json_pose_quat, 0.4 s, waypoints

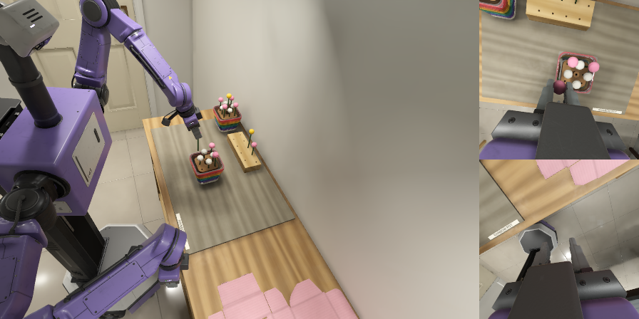R 408 -343 192, 0 0 -100, 2 -100 0, 40. L 454 207 237, 30 10 -95, 31 -95 0, 24. Base. Camera 485 -606 989, 13 66 -74, 99 -7 12
{"right": {"position": [0.408, -0.343, 0.192], "rotation": [0.001, 1.000, 0.011, -0.001], "gripper": 0.040}, "left": {"position": [0.454, 0.207, 0.237], "rotation": [0.027, -0.975, -0.152, -0.158], "gripper": 0.024}, "base": [0.000, 0.000, 0.000]}

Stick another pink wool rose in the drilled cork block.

{"right": {"position": [0.408, -0.344, 0.191]}, "left": {"position": [0.454, 0.176, 0.229], "rotation": [0.025, -0.973, -0.169, -0.154], "gripper": 0.022}}
